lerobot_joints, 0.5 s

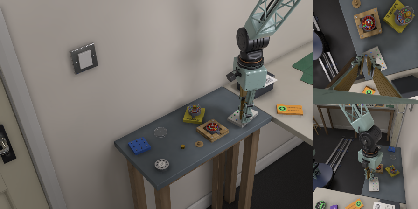R joints 18 53 92 1 35 96, 842 -269 44, 0 0 -100, 91 -41 0, 12. Torso joints 161. Camera 70 636 990, 67 -43 -60, -58 -81 -7
{"j1.pos": 18.5, "j2.pos": 53.3, "j3.pos": 91.6, "j4.pos": 0.5, "j5.pos": 35.1, "j6.pos": 95.6, "grip.pos": 7, "t1.pos": 160.8}

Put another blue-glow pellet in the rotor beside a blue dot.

{"j1.pos": 18.4, "j2.pos": 53.9, "j3.pos": 91.7, "j4.pos": 0.3, "j5.pos": 34.3, "j6.pos": 95.9, "grip.pos": 7, "t1.pos": 160.8}
